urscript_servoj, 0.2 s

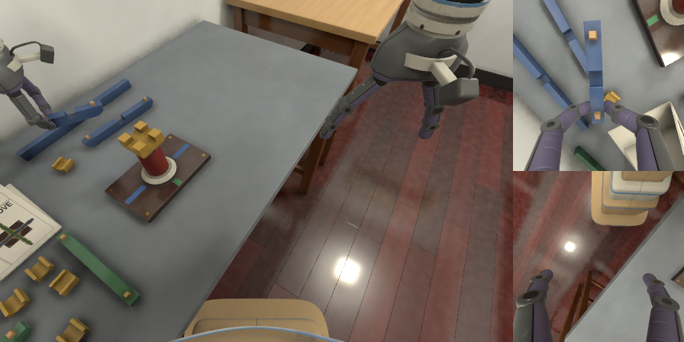R joints 142 19 -115 105 -71 41 84, 369 -176 203, 0 0 -100, 0 100 0, 126, tips 0 -74 146, 0 74 147. L joints 121 33 -130 58 -81 31 138, 489 430 111, 1 0 -100, -88 -47 -1, 11, tips 0 13 145, 0 -15 146. Torso joints 368. Base. Head 0 54. Camera 110 1 466, 58 0 -82, 0 -100 0
servoj([2.4793, 0.3289, -2.0080, 1.8404, -1.2315, 0.7207, 1.4595]) # right
rq_move(0) # right
set_thumb([0.000, -0.074, 0.146]) # right
set_index([0.000, 0.074, 0.147]) # right
servoj([2.1057, 0.5775, -2.2674, 1.0063, -1.4122, 0.5452, 2.4023]) # left
rq_move(233) # left
set_thumb([0.000, 0.013, 0.145]) # left
set_index([0.000, -0.015, 0.146]) # left
set_torso([0.368])
set_base([0.000, 0.000, 0.0000])
set_head([0.0017, 0.9510])

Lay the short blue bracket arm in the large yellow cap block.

servoj([2.1603, 0.5619, -2.2873, 1.0744, -1.4065, 0.5789, 2.2333]) # left
rq_move(254) # left
set_thumb([0.000, -0.014, 0.129]) # left
set_index([0.000, 0.025, 0.120]) # left
set_base([0.000, 0.000, -0.0002])
